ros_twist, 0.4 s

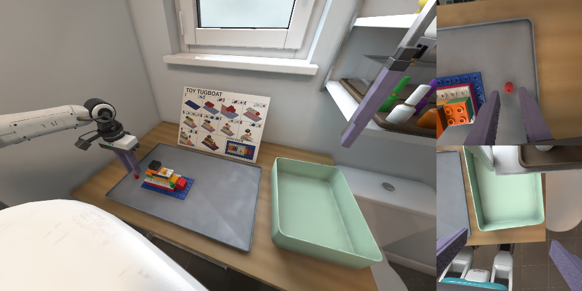R 426 -112 359, 0 0 -100, 0 -100 0, 128. L 295 540 55, 0 0 -100, -25 97 0, 29. Base. Head 31 40. Camera 142 44 508, 65 40 -64, 52 -85 0

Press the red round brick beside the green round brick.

right_twist: {linear: {x: 0.000, y: 0.000, z: 0.000}, angular: {x: 0.00, y: 0.00, z: 0.00}}
right_gripper: {position: 0.128}
left_twist: {linear: {x: 0.005, y: 0.001, z: -0.059}, angular: {x: 0.00, y: 0.00, z: 0.00}}
left_gripper: {position: 0.029}
cmd_vel: {linear: {x: 0.000, y: 0.000}, angular: {z: 0.000}}
head: {pan: 0.00, tilt: 0.00}
